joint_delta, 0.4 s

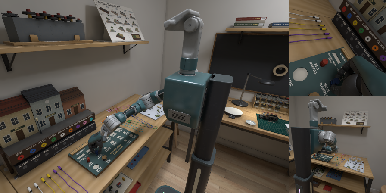R joints 53 -3 -88 85 21 -72 62, 445 255 39, 0 -1 -100, 87 50 -1, 6, tips 15 32 125, 16 61 125, 7 44 70, -10 40 62, -21 39 56. Torso joints 746. Base. Camera -118 651 680, 48 -78 -40, -85 -53 2

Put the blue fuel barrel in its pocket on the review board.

R500501500500499500500504t500497500i500503499m500500501r500500500l500500500 B500500500
